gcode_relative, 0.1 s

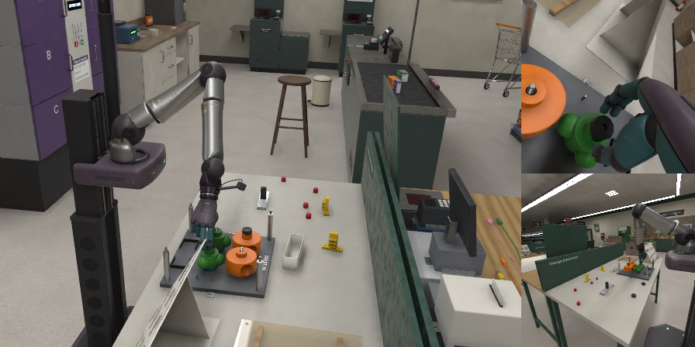R 408 -244 111, 0 0 -100, -1 -100 0, 44, tips 13 18 124, 25 74 125, 7 79 125, -10 42 57, -22 41 52. Base. Camera 725 -1582 964, -11 91 -40, 99 13 4

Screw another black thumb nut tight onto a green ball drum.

G91 G1 X1.8 Y13.3 Z9.5 A0.1 B-0.1 C1.8 S56.0
M100 (thumb) 0.6 1.3 0.1
M100 (index) -0.6 -1.5 0.1
M100 (middle) -0.1 -1.4 0.4
M100 (ring) 0.0 -0.5 1.8
